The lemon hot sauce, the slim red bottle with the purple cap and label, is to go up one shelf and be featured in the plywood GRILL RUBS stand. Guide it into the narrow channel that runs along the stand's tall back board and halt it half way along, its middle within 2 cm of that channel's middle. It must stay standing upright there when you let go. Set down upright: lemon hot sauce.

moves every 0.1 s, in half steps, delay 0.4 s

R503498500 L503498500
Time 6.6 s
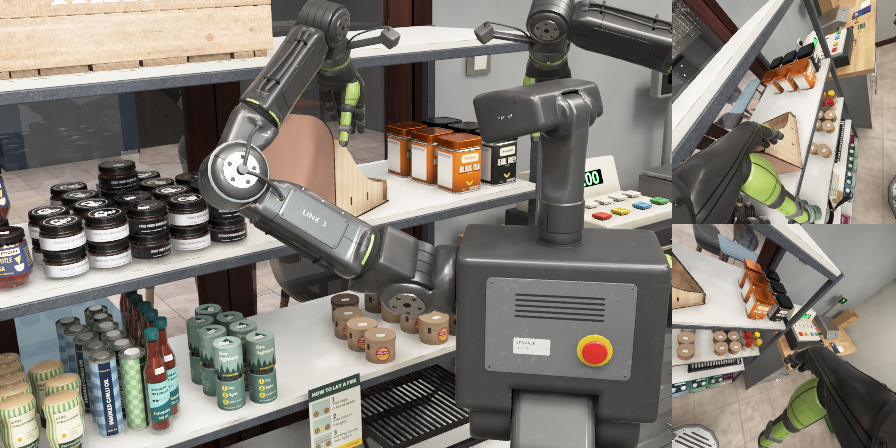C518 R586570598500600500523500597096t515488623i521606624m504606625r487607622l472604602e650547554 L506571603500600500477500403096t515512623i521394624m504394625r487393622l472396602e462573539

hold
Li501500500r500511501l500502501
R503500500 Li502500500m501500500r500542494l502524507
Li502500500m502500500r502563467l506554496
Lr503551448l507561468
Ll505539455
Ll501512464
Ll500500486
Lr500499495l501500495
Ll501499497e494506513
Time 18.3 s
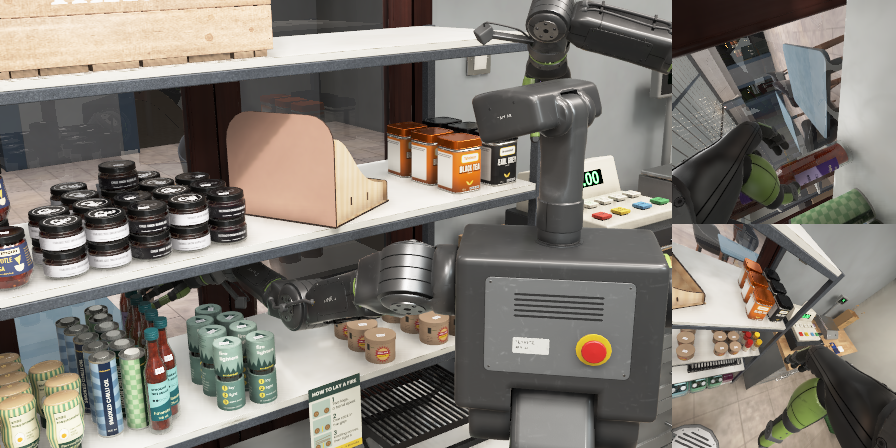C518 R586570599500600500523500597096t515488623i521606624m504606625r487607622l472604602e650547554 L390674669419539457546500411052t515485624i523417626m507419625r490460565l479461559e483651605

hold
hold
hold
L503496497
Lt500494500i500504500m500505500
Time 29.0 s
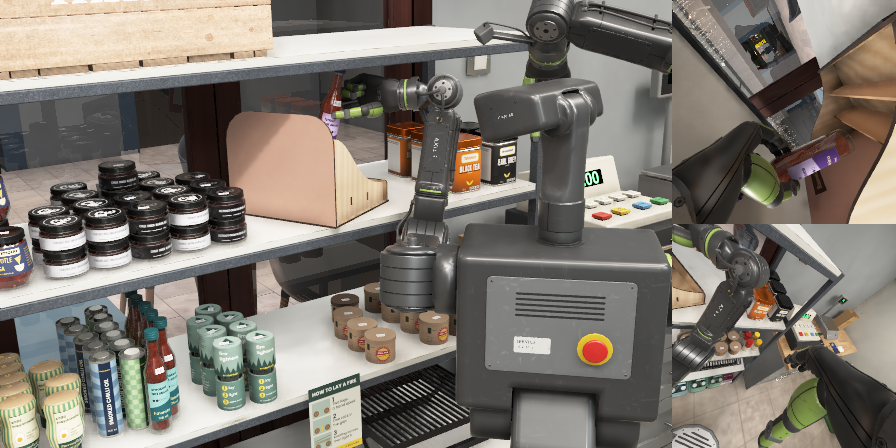C518 R586570599500600500523500597096t515488623i521606624m504606625r487607622l472604602e650546554 L496569649408515463539506408034t516479624i523430625m506430625r490457556l478458550e541630625

L468520485498512487500
L475526492502506486500
L483530495506498487500
L489528498506490490500
L493524496505486491500
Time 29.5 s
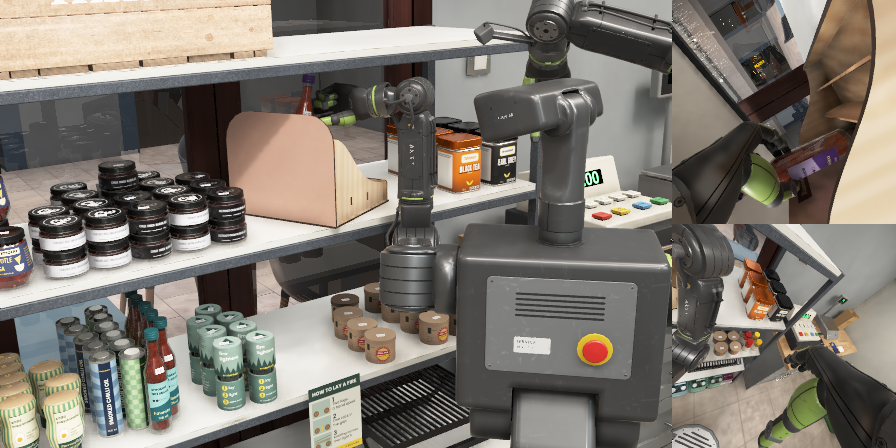C518 R586570599500600500523500597096t515488623i521606624m504606625r487607622l472604602e650546554 L483574645406521473527499404034t516479624i523430625m506430625r490457556l478458550e536633625

L494522498507486492500
L495520496505486494500
L498520496502486494500t500470491
L498522496502488494500
L500522497501490496500
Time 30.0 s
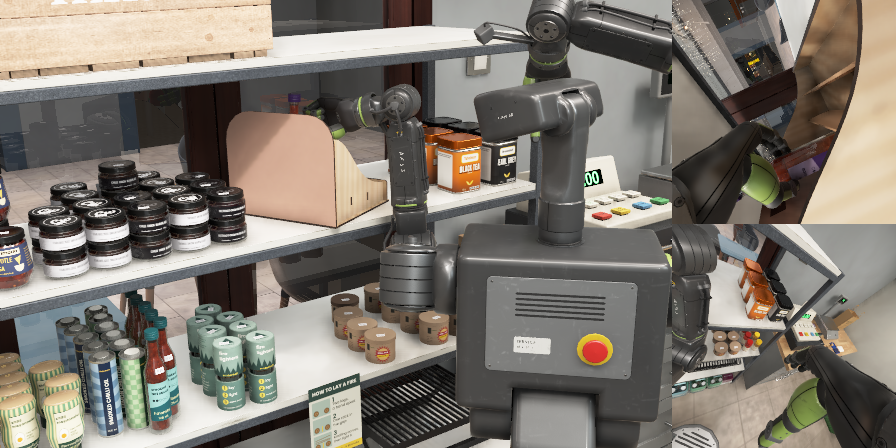C518 R586570599500600500523500597096t515488623i521606624m504606625r487607622l472604602e650547554 L479583645410532469532500405034t516479624i523430625m506430625r490457556l478458550e535636624

L500518497501494496500
L501516498501496498500
L503512497
hold
hold
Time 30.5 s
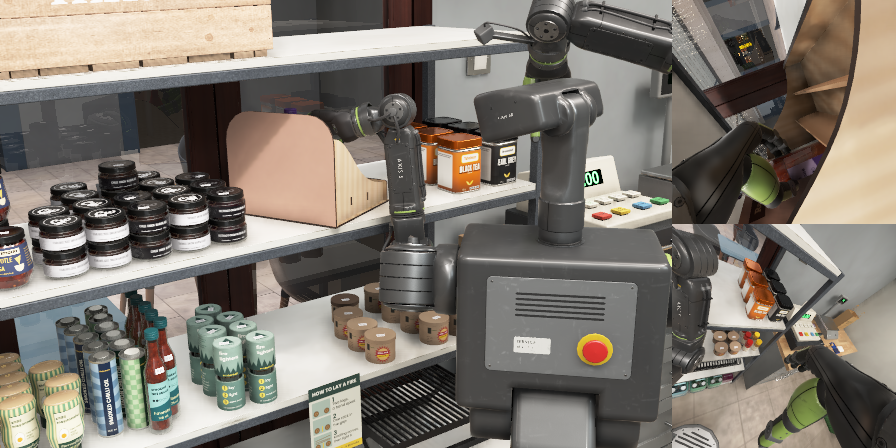C518 R586570599500600500523500597096t515488623i521606624m504606625r487607622l472604602e650547554 L478590644416537460543500410034t515479624i523430625m506430625r490457556l478458550e534639624

hold
Le528496498
Le561490494
Le574484491
Le574478488
Le574474485
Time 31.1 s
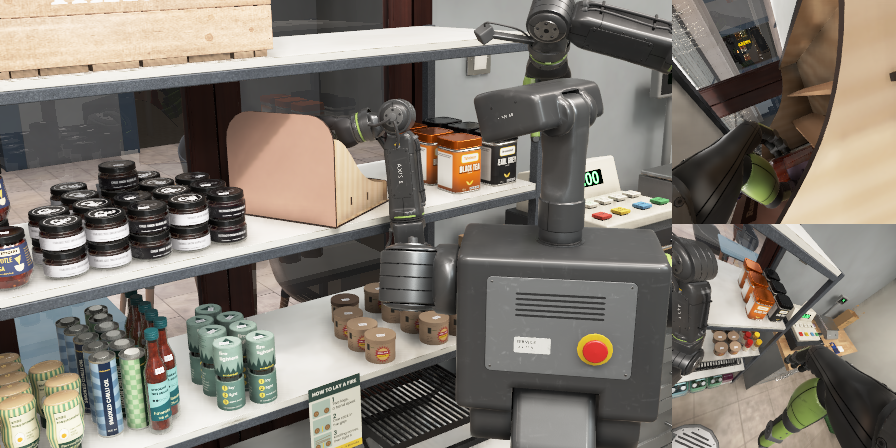C518 R586570599500600500523500597096t515488623i521606624m504606625r487607622l472604602e650547554 L478592644417538460544500410034t514479624i523430625m506430625r490457556l478458550e534642623

Le571468482
Le568464480
Le549470484
hold
hold
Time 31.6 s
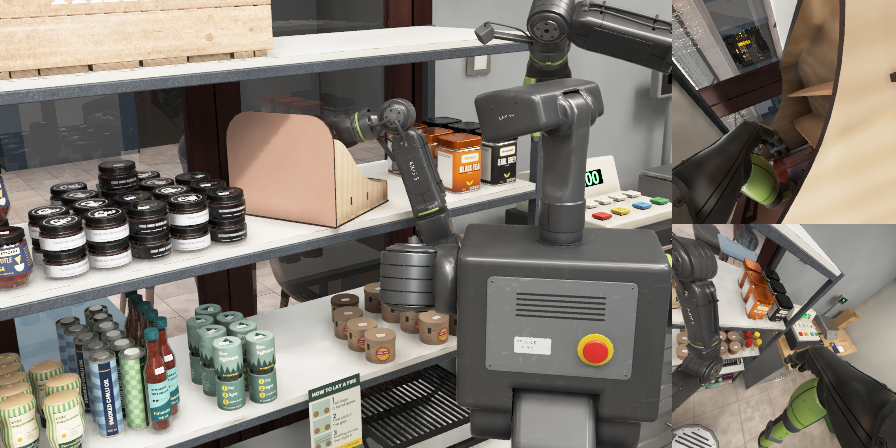C518 R586570599500600500523500597096t515488623i521606624m504606625r487607622l472604602e650547554 L478592644417538460544500410034t514479624i523430625m506430625r490457556l478458550e552637620

hold
Lt502480496i499510498m500510497
Lt500495499i500502499m500502499
Lt500501500i500498500m500499500
Lt500503500i500496500m500496500
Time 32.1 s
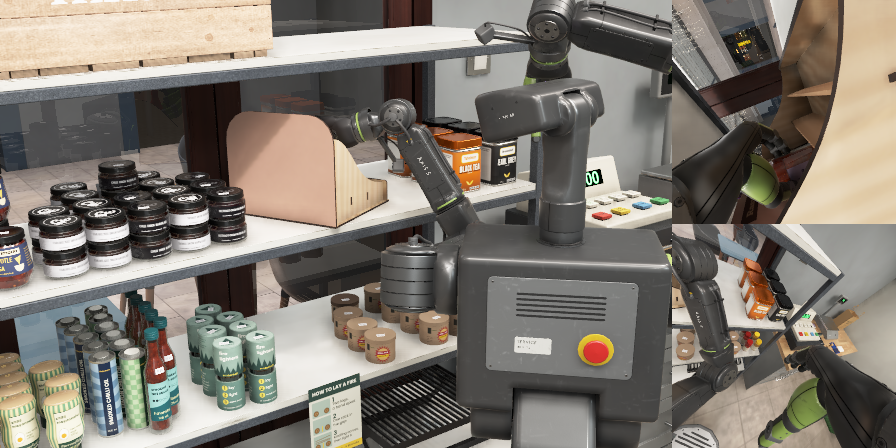C518 R586570599500600500523500597096t515488623i521606624m504606625r487607622l472604602e650547554 L478592644417538459544500410034t514479624i523430625m506430625r490457556l478458550e563631617

Lt500506500i500493500m500493500r500501501l500500501
Lt500509500i500490500m500489500r500502504l500502504
Lt500506500m500492500r500501503l501503504
Lt500502500i500496500m500496500r500502506l500501504
Lr500501504l500500502
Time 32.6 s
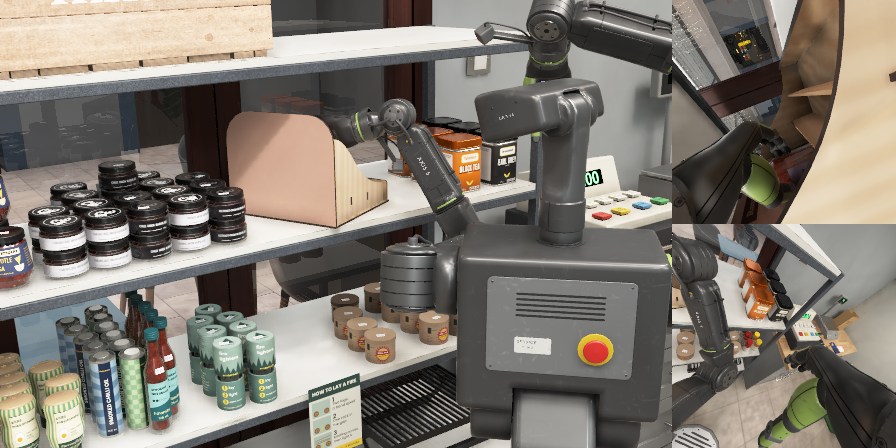C518 R586570599500600500523500597096t515488623i521606624m504606625r487607622l472604602e650547554 L478592644417538460544500410039t515482624i523428625m506428626r490457556l478458550e562631617

Lr500500504l500500502
L507498501r500500503
L526494510l501500502e497506500
L545492518500502500500t501499500r500500502e490514502
L559490527500504500500r500500502l500500502e485512505
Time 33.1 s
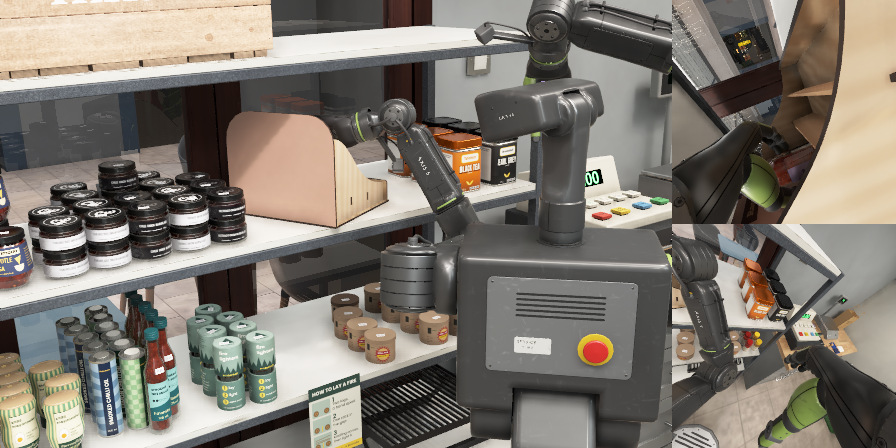C518 R586570599500600500523500597096t515488623i521606624m504606625r487607622l472604602e650547554 L478592644417538460544500410055t514489624i523419625m507418626r490460562l478460555e562631617

L566488537500506500500l500500502e481510507
L571484543500510500500e474502512
L570484545501512498500e473496513
L562484541501512498500e475488513
L553486536500512500500e477488511
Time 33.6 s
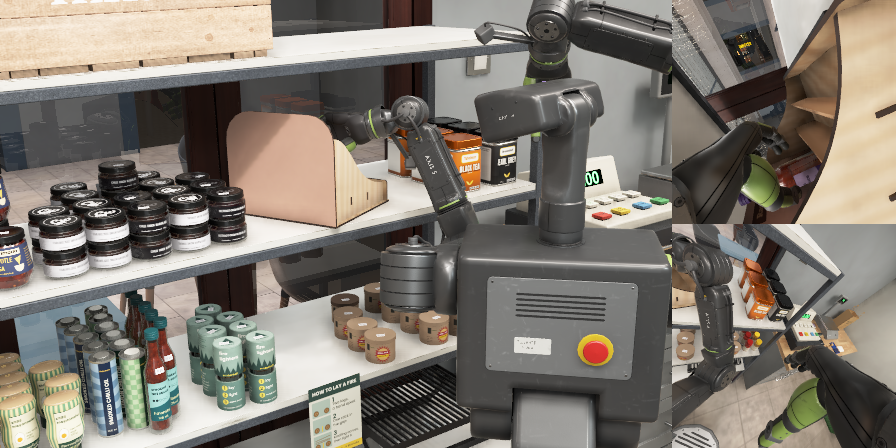C518 R586570599500600500523500597096t515488623i521606624m504606625r487607622l472604602e650547554 L484591647416538460543500410055t515488624i523419625m507418626r490459565l479460558e561634618

L540488527500508500500e478490510
L527492518501506498500e482490508
L513494506
hold
hold
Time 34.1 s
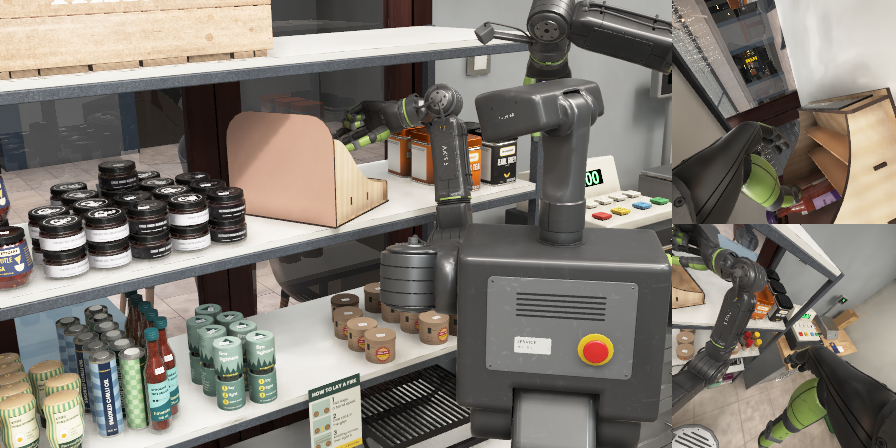C518 R586570599500600500523500597096t515488623i521606624m504606625r487607622l472604602e650546554 L503587661413538469533500406054t515488624i523419625m507418626r490459566l478460559e554633621

hold
hold
hold
hold
hold
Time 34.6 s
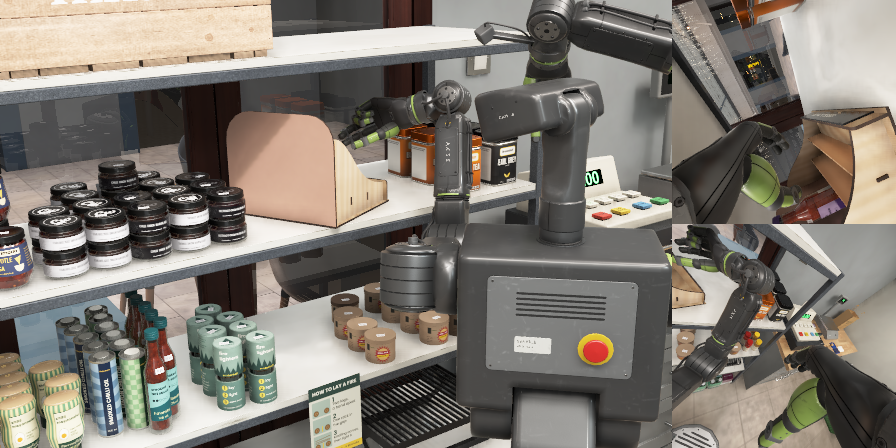C518 R586570599500600500523500597096t515488623i521606624m504606625r487607622l472604602e650546554 L507587664412538472531500405054t515488624i523419625m507418626r490459566l478460559e552631622

hold
hold
hold
hold
hold
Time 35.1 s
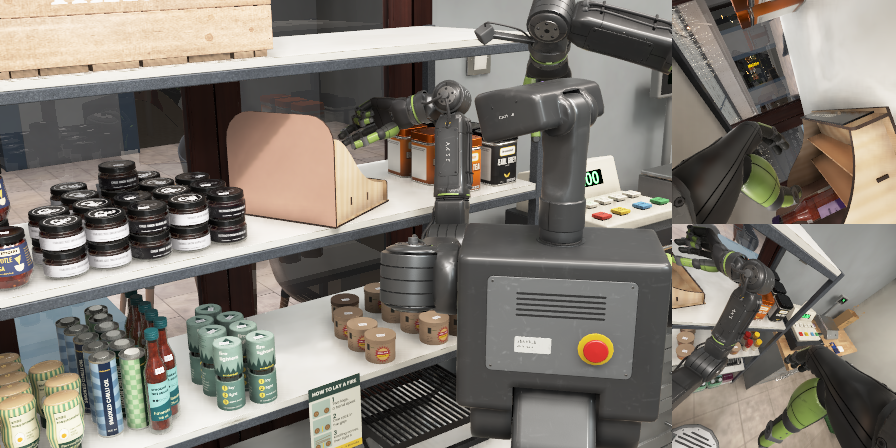C518 R586570599500600500523500597096t515488623i521606624m504606625r487607622l472604602e650546554 L507587664412538472531500405054t515488624i523419625m507418626r490459566l478460559e552631622

done
